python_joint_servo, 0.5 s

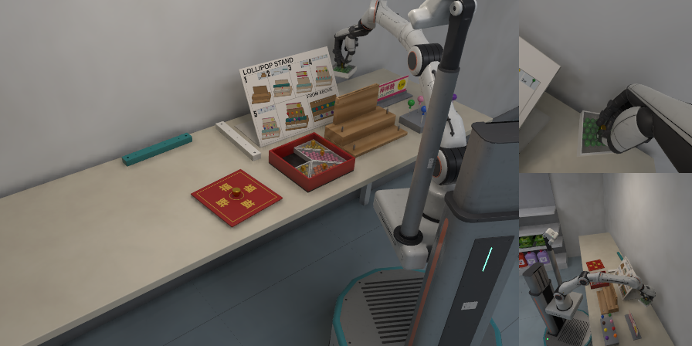R joints -5 43 49 -1 63 -44, 854 142 153, 1 0 -100, 89 45 1, 4, tips 21 53 176, 34 78 178, 9 79 177, -14 61 80, -31 59 73. Torso joints 387. Base. Camera -1148 765 1045, 80 -10 -58, -12 -99 1
arm.servo_j([-0.089, 0.755, 0.847, -0.012, 1.095, -0.772])
arm.gripper.move(0.004)
arm.move_thumb(0.021, 0.053, 0.176)
arm.move_index(0.034, 0.078, 0.178)
arm.move_middle(0.009, 0.079, 0.177)
arm.move_ring(-0.014, 0.061, 0.080)
arm.move_little(-0.031, 0.059, 0.073)
torso.move(0.387)
base.move(0.000, 0.000, 0.000)

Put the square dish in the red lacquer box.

arm.servo_j([-0.093, 0.590, 0.842, -0.138, 1.271, -0.705])
arm.gripper.move(0.000)
arm.move_thumb(0.023, 0.063, 0.173)
arm.move_index(0.033, 0.072, 0.176)
arm.move_middle(0.009, 0.075, 0.176)
arm.move_ring(-0.014, 0.061, 0.079)
arm.move_little(-0.030, 0.059, 0.073)
